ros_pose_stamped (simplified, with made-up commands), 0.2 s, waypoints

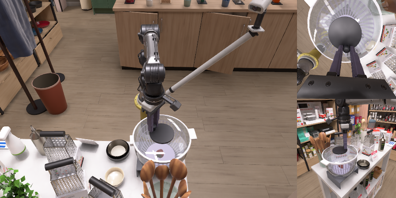R 427 12 240, 0 0 -100, 76 -65 0, 20. Camera 915 -9 828, -74 1 -68, 1 100 0
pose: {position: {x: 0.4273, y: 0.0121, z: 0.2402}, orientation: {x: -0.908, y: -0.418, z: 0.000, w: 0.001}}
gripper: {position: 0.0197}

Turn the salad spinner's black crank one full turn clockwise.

pose: {position: {x: 0.4136, y: 0.0261, z: 0.2372}, orientation: {x: -0.990, y: -0.142, z: -0.001, w: 0.001}}
gripper: {position: 0.0397}
